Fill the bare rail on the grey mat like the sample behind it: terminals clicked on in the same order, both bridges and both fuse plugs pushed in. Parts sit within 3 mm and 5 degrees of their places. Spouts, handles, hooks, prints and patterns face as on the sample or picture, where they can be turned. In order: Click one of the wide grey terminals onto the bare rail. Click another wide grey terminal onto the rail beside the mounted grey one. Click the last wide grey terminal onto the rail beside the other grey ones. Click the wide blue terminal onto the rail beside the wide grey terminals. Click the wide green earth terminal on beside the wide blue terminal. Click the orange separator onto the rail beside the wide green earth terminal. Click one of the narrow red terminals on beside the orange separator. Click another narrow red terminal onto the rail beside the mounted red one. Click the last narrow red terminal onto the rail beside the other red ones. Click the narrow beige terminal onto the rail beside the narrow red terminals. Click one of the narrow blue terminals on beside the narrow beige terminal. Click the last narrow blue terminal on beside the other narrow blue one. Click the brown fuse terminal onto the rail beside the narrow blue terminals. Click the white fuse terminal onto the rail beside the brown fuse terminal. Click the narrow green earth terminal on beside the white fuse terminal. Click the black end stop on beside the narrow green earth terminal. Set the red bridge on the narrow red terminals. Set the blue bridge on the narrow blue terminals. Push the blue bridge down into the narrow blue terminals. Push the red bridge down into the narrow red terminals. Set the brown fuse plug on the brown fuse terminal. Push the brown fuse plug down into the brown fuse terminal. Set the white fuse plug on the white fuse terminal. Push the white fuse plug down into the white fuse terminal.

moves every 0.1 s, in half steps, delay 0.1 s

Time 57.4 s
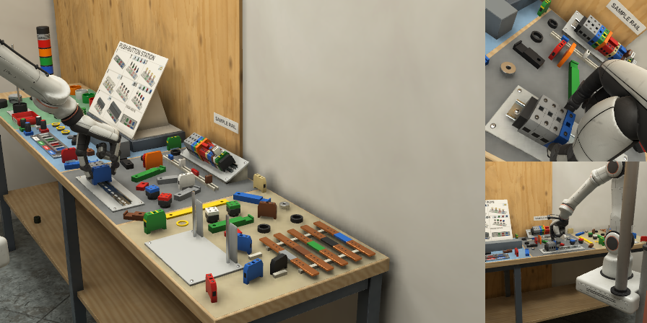C520 R395675709500600500585500552031t520530676i521601678m509564589r486561579l469559572e317552621

R498516500
R498522498500502500500
R498522498
hold
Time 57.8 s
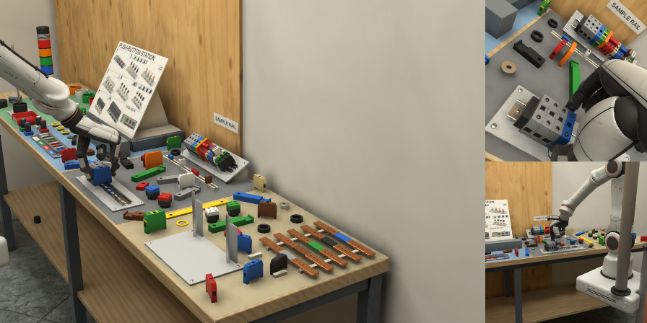C520 R395676710500600501586500552031t519530676i521601678m509564589r486561579l469559572e318552622

hold
R500508498
R501498496
R499494496
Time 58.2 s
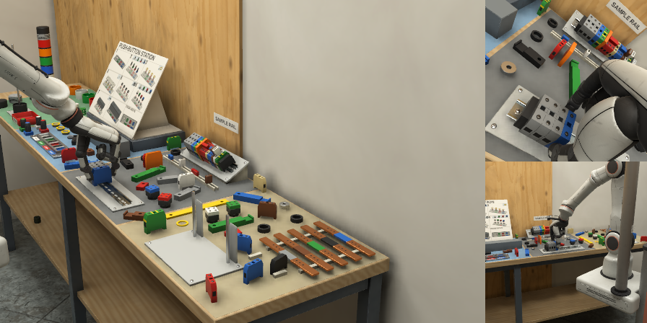C520 R395676709500600500586500551031t520530676i521601678m509564589r486561579l469559572e317552622

R500494498
hold
R500494498
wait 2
R500496500t501514497i501486497
Rt499500500i499500500
R500482498t500499500i500501500
R501464496t500499500i500502500
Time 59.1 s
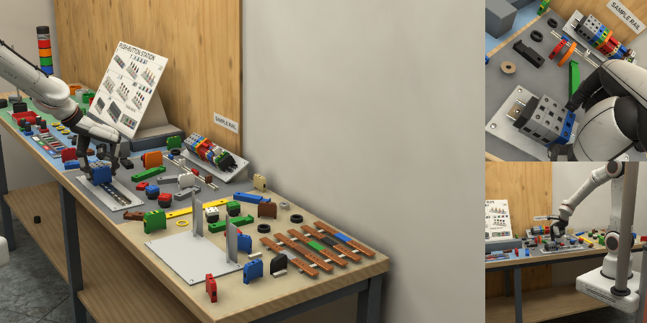C520 R395675709500600500586500552033t520529677i521603678m509564589r486561579l469559572e317552621

R507442486t501499500i501502500
R516432472t500498500i500502500
R532436450t501493500i500508500m500499507r500498506l501497504
R545452428500498500500t501493500m500497510r500498505l500498504
